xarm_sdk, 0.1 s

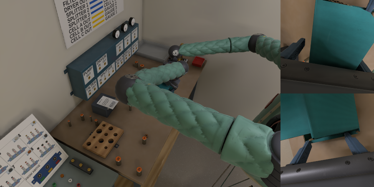R 725 -358 82, -6 39 -92, 99 15 0, 87. L 706 -255 116, 47 7 -88, -87 -13 -47, 110. Camera 232 676 1034, 41 -60 -69, -81 -58 1
right.set_servo_cartesian([724.8, -357.7, 81.5, -179.8, -23.4, 98.3])
right.set_gripper_position(673)
left.set_servo_cartesian([705.9, -255.0, 115.6, -151.9, 0.0, -81.2])
left.set_gripper_position(850)

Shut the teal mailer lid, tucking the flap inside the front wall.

right.set_servo_cartesian([721.8, -357.9, 65.6, -179.9, -22.3, 98.6])
right.set_gripper_position(678)
left.set_servo_cartesian([718.3, -252.6, 99.9, -145.7, -0.2, -81.2])
